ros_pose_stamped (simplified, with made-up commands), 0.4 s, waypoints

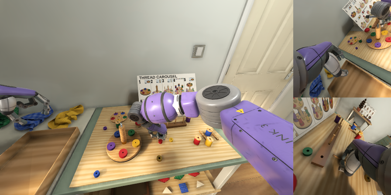R 556 -130 4, 0 -1 -100, -11 -99 1, 0, tips 17 37 106, 19 54 107, 6 44 74, -10 40 66. L 535 345 232, 0 0 -100, -87 50 0, 44, tips 15 -17 124, 24 -76 125, 6 -76 125, -10 -40 66. Base. Head -8 29. Camera 202 -13 460, 87 -13 -48, -15 -99 0
right_pose: {position: {x: 0.5558, y: -0.1300, z: 0.0044}, orientation: {x: 0.998, y: -0.055, z: 0.002, w: 0.003}}
right_gripper: {position: 0.0000}
right_thumb: {thumb_x: 0.0174, thumb_y: 0.0367, thumb_z: 0.1063}
right_index: {index_x: 0.0189, index_y: 0.0543, index_z: 0.1072}
right_middle: {middle_x: 0.0064, middle_y: 0.0436, middle_z: 0.0742}
right_ring: {ring_x: -0.0099, ring_y: 0.0401, ring_z: 0.0661}
left_pose: {position: {x: 0.5354, y: 0.3455, z: 0.2323}, orientation: {x: 0.501, y: -0.865, z: 0.001, w: 0.002}}
left_gripper: {position: 0.0440}
left_thumb: {thumb_x: 0.0150, thumb_y: -0.0171, thumb_z: 0.1239}
left_index: {index_x: 0.0237, index_y: -0.0763, index_z: 0.1251}
left_middle: {middle_x: 0.0062, middle_y: -0.0759, middle_z: 0.1250}
left_ring: {ring_x: -0.0100, ring_y: -0.0404, ring_z: 0.0658}
base: {forward: 0.0000, left: 0.0000, turn_left: 0.000}
head: {pan: -0.148, tilt: 0.500}

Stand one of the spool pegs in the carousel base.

right_pose: {position: {x: 0.5557, y: -0.1288, z: 0.0085}, orientation: {x: 0.998, y: -0.055, z: 0.000, w: 0.002}}
right_thumb: {thumb_x: 0.0184, thumb_y: 0.0394, thumb_z: 0.1043}
right_index: {index_x: 0.0194, index_y: 0.0518, index_z: 0.1060}
right_middle: {middle_x: 0.0065, middle_y: 0.0437, middle_z: 0.0693}
right_ring: {ring_x: -0.0099, ring_y: 0.0402, ring_z: 0.0613}
left_pose: {position: {x: 0.5356, y: 0.3455, z: 0.2322}, orientation: {x: 0.501, y: -0.865, z: 0.001, w: 0.002}}
left_thumb: {thumb_x: 0.0157, thumb_y: -0.0174, thumb_z: 0.1239}
left_middle: {middle_x: 0.0062, middle_y: -0.0758, middle_z: 0.1250}
left_ring: {ring_x: -0.0100, ring_y: -0.0406, ring_z: 0.0656}
base: {forward: 0.0001, left: -0.0001, turn_left: 0.000}
